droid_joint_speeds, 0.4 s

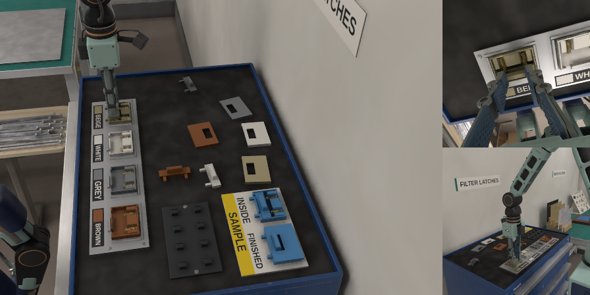R joints -28 17 -17 128 8 37 5, 388 81 44, 0 0 -100, 1 -100 0, 31. Torso joints 434. Camera 454 -837 716, 15 73 -67, 98 -18 2

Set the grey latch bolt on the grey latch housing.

[0.00, 0.01, 0.00, 0.00, 0.00, 0.00, 0.00, 0.66, 0.000]
